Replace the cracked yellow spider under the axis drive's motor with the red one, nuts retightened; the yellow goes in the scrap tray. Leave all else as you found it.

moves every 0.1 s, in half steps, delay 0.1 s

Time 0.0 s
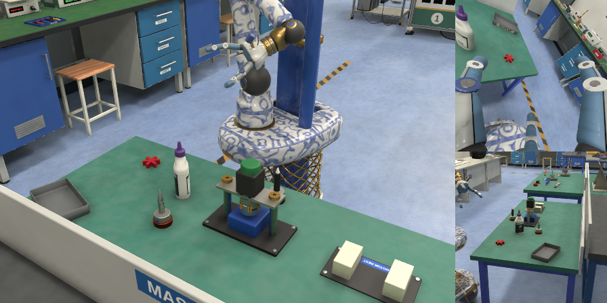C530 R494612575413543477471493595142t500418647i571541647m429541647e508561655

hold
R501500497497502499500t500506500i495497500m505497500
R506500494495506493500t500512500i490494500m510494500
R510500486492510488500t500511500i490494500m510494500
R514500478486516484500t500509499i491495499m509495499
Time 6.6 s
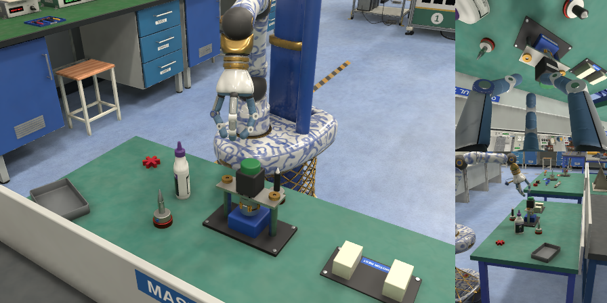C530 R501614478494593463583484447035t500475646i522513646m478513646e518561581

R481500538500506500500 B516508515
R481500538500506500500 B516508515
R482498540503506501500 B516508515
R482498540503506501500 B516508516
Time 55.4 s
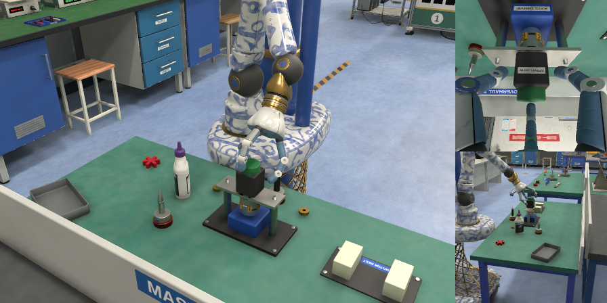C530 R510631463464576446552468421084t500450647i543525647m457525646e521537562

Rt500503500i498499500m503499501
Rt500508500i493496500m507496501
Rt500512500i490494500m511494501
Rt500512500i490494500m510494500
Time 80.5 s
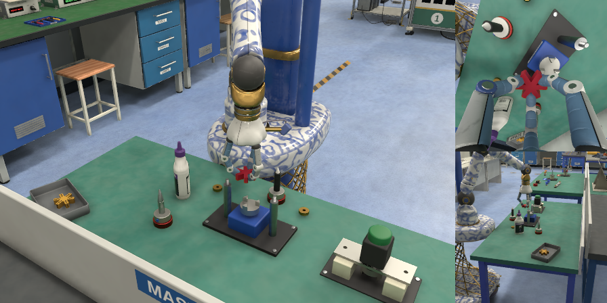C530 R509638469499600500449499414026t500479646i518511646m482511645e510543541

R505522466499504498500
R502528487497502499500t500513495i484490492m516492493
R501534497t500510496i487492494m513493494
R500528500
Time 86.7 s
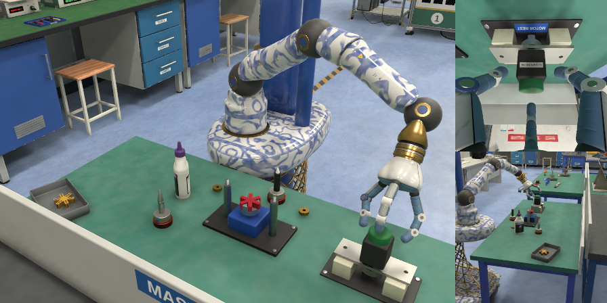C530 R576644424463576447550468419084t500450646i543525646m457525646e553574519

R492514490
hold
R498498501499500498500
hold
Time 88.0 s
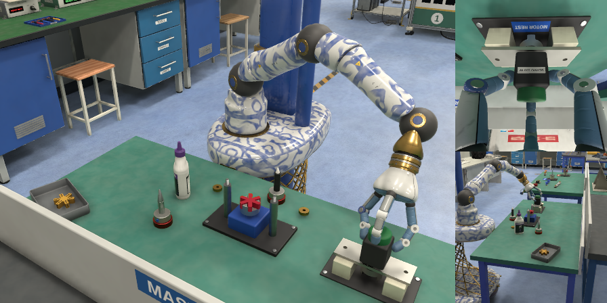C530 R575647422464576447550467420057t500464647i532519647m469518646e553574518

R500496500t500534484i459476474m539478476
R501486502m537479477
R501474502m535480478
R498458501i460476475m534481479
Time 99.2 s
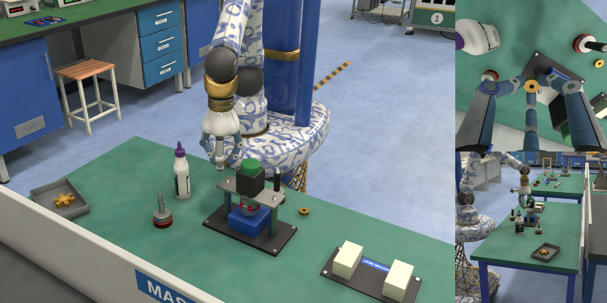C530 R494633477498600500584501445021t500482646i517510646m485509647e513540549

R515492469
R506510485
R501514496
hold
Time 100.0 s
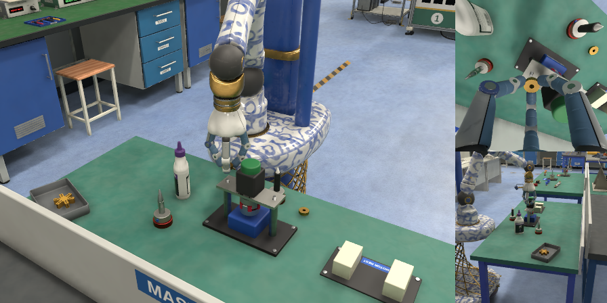C530 R497633472499600500584501445021t500482646i517510646m485509647e514541546

R498532501
R499528503t500507497i491495496m508494496
R500524500t500506498i493496497m506495497
R500518500e509504490
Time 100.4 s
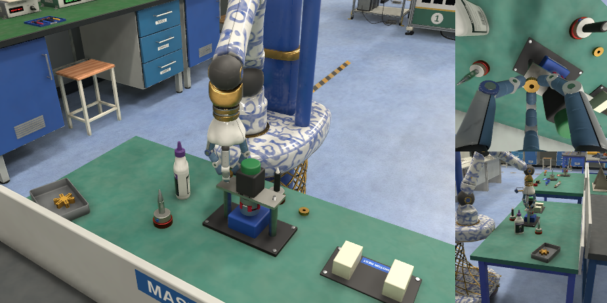C530 R497639472499600500584500445022t500481646i517510646m484509647e514542543

R500510500
hold
hold
Rt500507497i493495497m509495496
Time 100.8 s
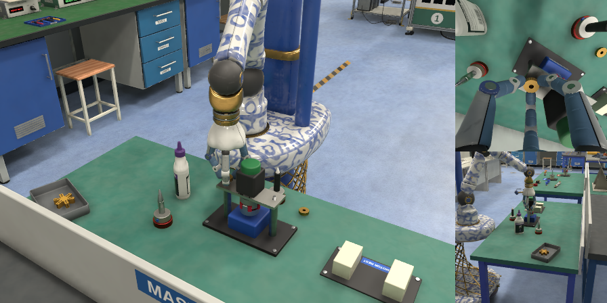C530 R497640472499600499584500445022t500481647i517510646m484509647e515542543

Rt500506497i494496497m508496496
R501496502t500502499i498499499m503498499
R503494501t500499500i501500500m499500500
Rt500499500i501501500m499500500
Rt500498500i502501500m499501500
Rt500498500i503502500m499501499
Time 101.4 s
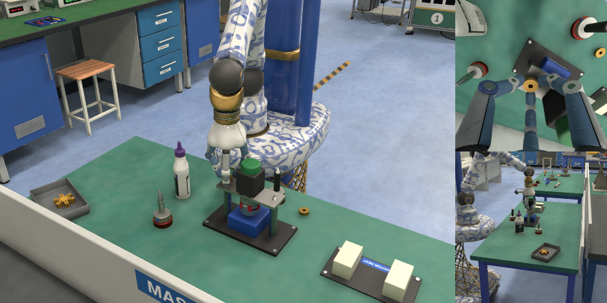C530 R497640472499600500584500445026t500479647i518511646m481510648e515542543

R496500501t500495500i505503500m496503499
R481500513i503502500
R468500517
R478498493m499501500
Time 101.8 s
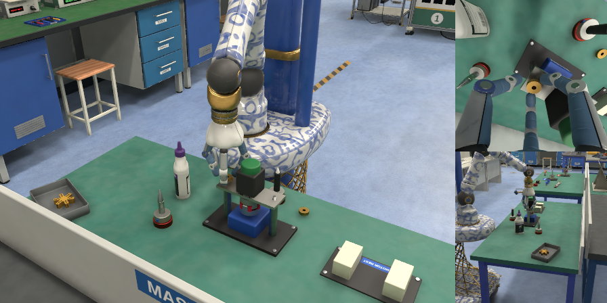C530 R494640474499600499584500445035t500474647i522513646m478512647e514542544

R500500464
R524502466
R537500485i494501500
R535500509i492500499
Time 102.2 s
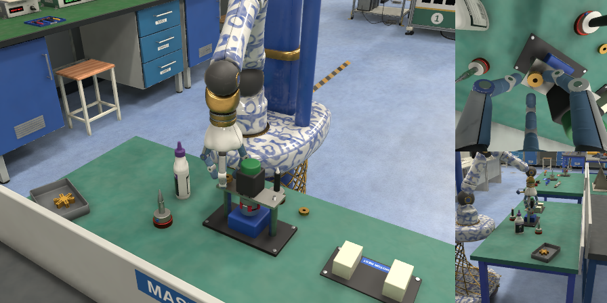C530 R497640469499600500584500445037t500474647i524513647m477513647e515543541

R524500526500498500500i498500500
R508500535t500503499
R490500537500500500500t500504499
R465498521
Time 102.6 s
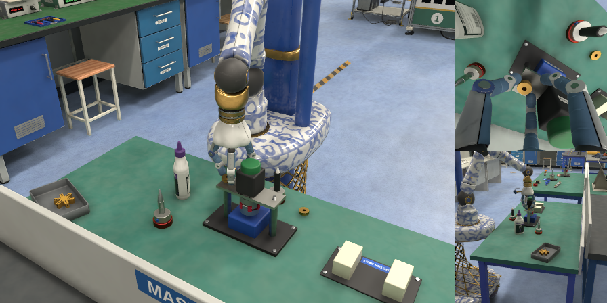C530 R499640475499600499584500446038t500474647i522513647m476516647e515541546

R453500497t500501500
R467502471t500499500m506492498
R495502455t500499500m505493498
R524500464m502498500
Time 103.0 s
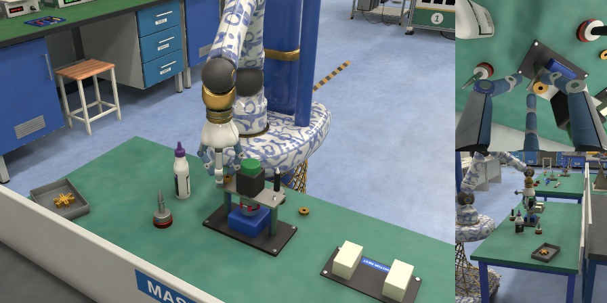C530 R493640471500600500584500446038t500474647i528511648m478513646e514543541

R536500483i494501499
R535500509i492500498m499501500
R524500528i498500499
R507500538t500503499
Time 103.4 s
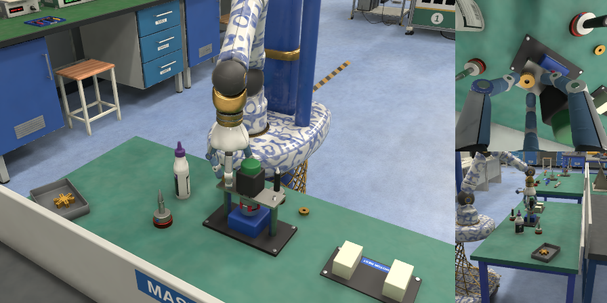C530 R499640471499600500584501446037t500471647i521513646m478512646e515542543

R488500538t500504499
R464498519
R454500497m503496499
R467502471m506492498
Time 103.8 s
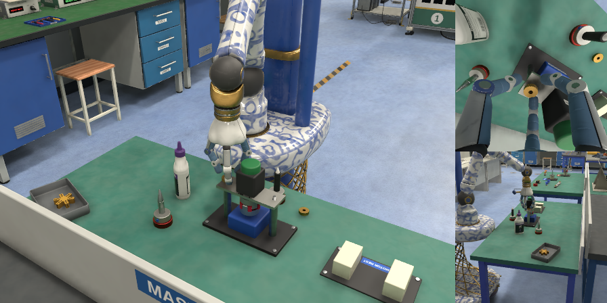C530 R494640475499600499584500446039t500475646i522513646m474518647e513541545

R493502456t500499500m505493498
R522500465m501498500
R536500483i494501499
R535500509i492500499m499501501
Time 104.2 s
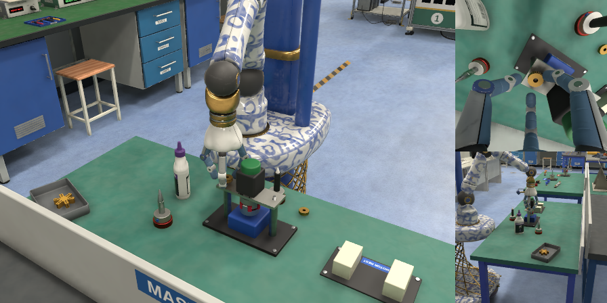C530 R497640469499600500584501446036t500474647i524513647m478512646e514543540

R526500527i497500500
R509500537t500503499i499500500
R490500537i501500500
R465498521
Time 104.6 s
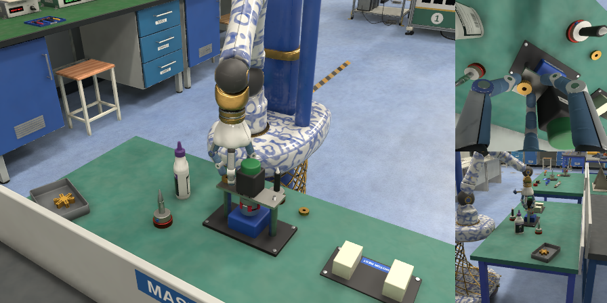C530 R499640475499600499584500446038t500474646i522513646m476516648e514541546

R453500497m502496499e497506486
R467502471m505492497
R495500455m505493497
R522500465m501498499
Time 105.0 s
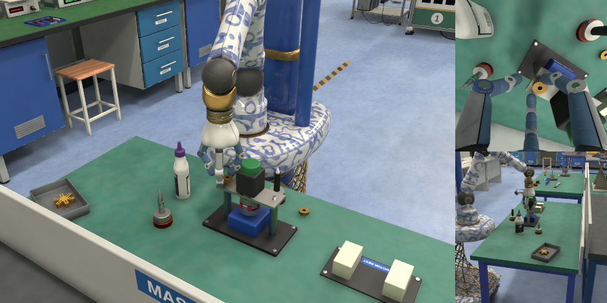C530 R493640471499600500584500446038t500475646i528512647m478513646e514543541

R535500484i494501499
R535500509i492500499m499501501
R526500527i497500500
R509500537t500503500i499500500
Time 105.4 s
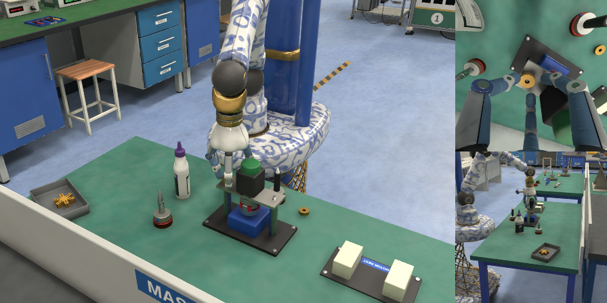C530 R499640471499600500584501446037t500471647i521513647m478513646e516542543

R488500538i501500500
R464498519
R454500495m503496499
R467502471m506492498
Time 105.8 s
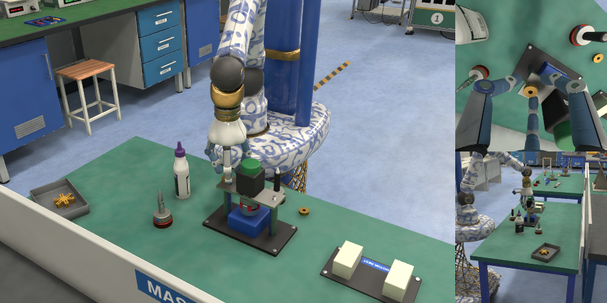C530 R494640475499600499584500446039t500475647i522513647m475517648e514541545

R494502458m505493498
R522500465m501498500
R535500484i494501499
R535500509i492500499
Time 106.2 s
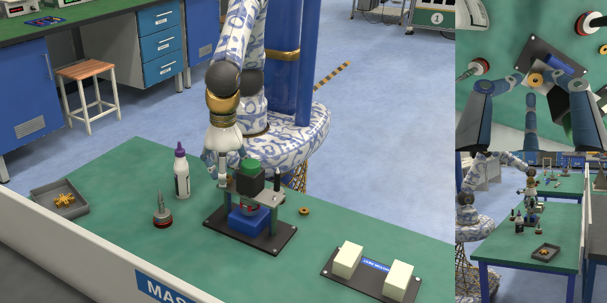C530 R497640469499600500584501446036t500475647i524513647m478512647e515544540

R526500527i497499500m499501500
R509500537i499500500m500501500
R490500537i501500500
R465498521t500501499
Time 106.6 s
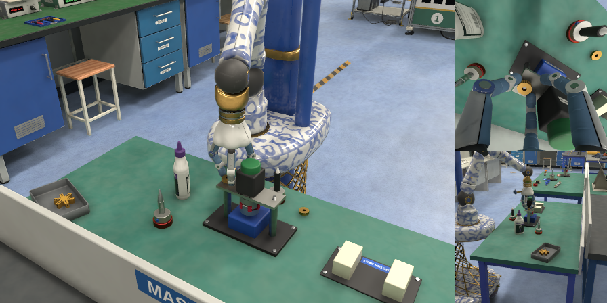C530 R499640475499600499584500446038t500474647i522513647m476517648e515541546

R455500499m502496499
R480502484m505492498
R516500478m505492498
R526498483m502497499
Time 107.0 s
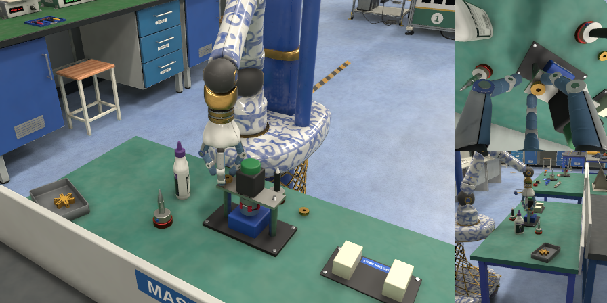C530 R495640473499600500584500446035t500475646i522513647m478513647e514542543

Rm500499500
hold
R500500500m499501500
R496500501
R481500511
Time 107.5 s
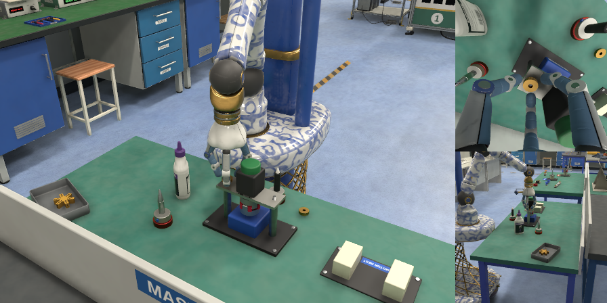C530 R497640472499600500584500446035t500475646i522513647m478512646e515542543

R467500516
R477500493
R499502466
R524502466e515512476
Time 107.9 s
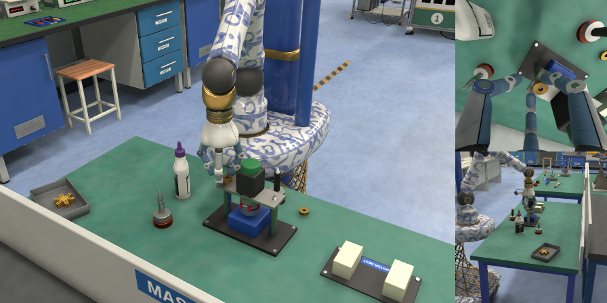C530 R493640472499600500584500446037t500475646i526511647m478513646e514543541

R536500483i494501499e519504493
R537500508i491500498
R524500528i497500499
R507500538
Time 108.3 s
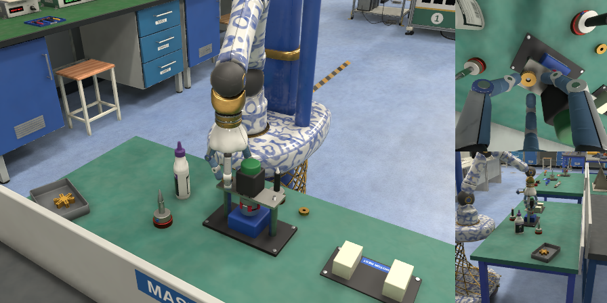C530 R499640470499600500584501446037t500471647i522512646m477513646e516542543

R490500537t500504499
R466498518t500501500
R454500497
R467502471m506492499
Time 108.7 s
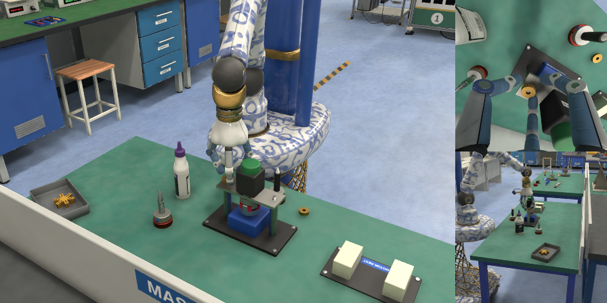C530 R496640475499600499584500446040t500475646i522513646m473520648e514541545

R493500456m505493498
R522500465m502498499
R536500483i495501500m499500500
R536500507i491505500m499501501
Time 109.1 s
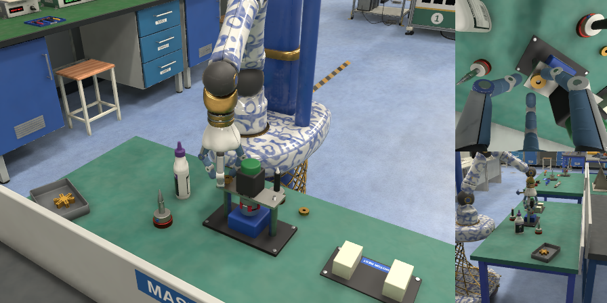C530 R496640469499600500584500446037t500474646i527511647m479512646e515544540

R524500526
R509500537i499501500
R490500537t500503499
R467498520
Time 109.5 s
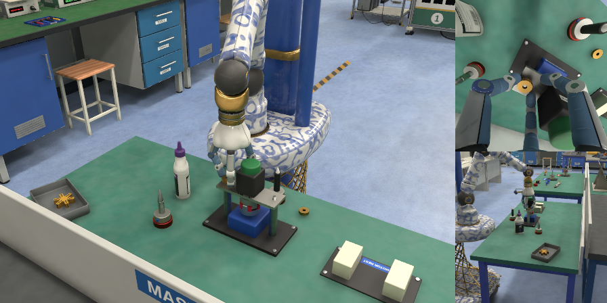C530 R499640474499600499584500446036t500474647i522513647m477513647e515541546

R454500497
R465502472m505493498
R491500456m505492498
R522500465m501497499
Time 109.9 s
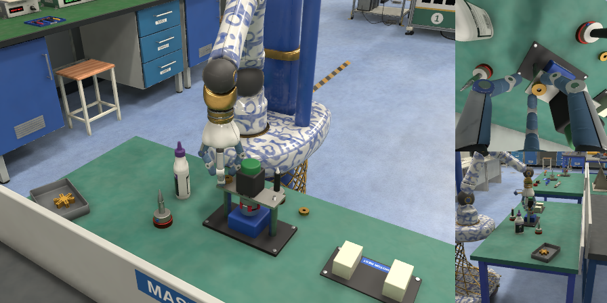C530 R493640472500600500584500446037t500474646i526512647m478514647e514543541

R535500484i494501499m499499500
R523500507i492501498
R503502522500496500500i496501499
R495502517500480500500i499501500
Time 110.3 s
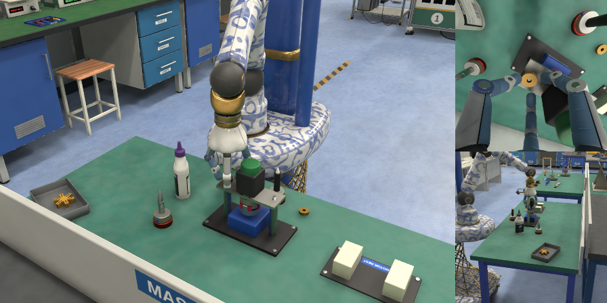C530 R497640470499600500584501446035t500474646i523512646m478513646e515543542

R496500508500464500500e500496506
R498498501500470500500
hold
hold
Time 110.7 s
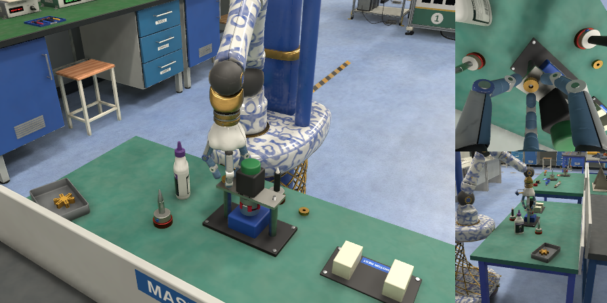C530 R497640472499600500593501463035t500474646i522513647m478513646e515542543

hold
Rt500504500i496497500m504498500
hold
Rt500504500i495498500m504498500
Rt500504500i495498500m504497500
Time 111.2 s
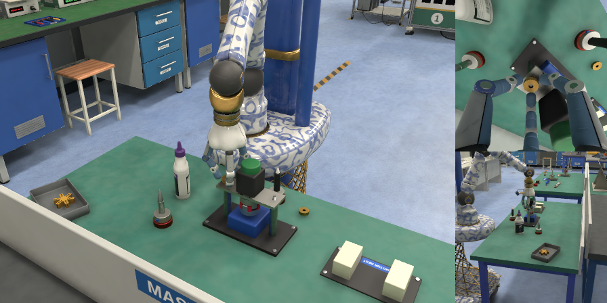C530 R497640472499600500593501463028t500478646i519511647m481511647e515542543

Rt500504500i495498500m504497500
Rt500504500i495497500m504497500
Rt500506498i492495496m508495496
Rt500518490i476486484m524486484
Rt500529481i464479469m536479469
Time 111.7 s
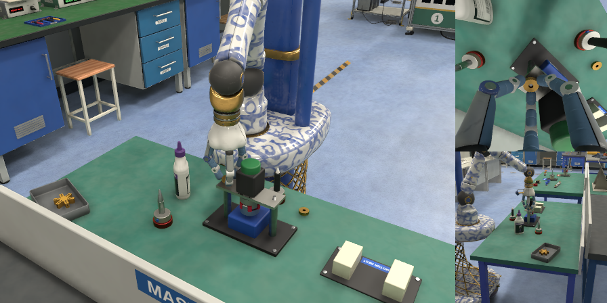C530 R497640472499600500593501463021t500481647i516509647m484509647e515542543

R500500500t500531478i462478465m538478465
R500500500500508500500t500530480i463479466m537479467
R500498500500520500500
R500498500500530500500
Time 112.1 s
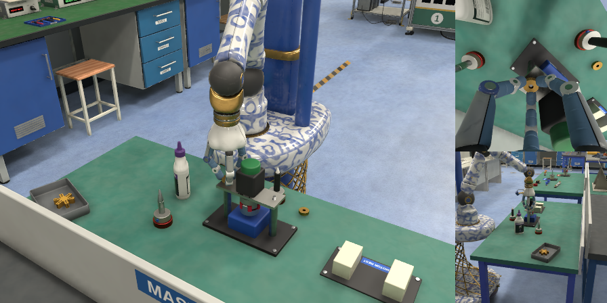C530 R497641472499600500591501459019t500483645i515509646m485509646e515542542

R500498500500534500500
R500498500500536500500
R500498500500536500500
R500498500500528500500
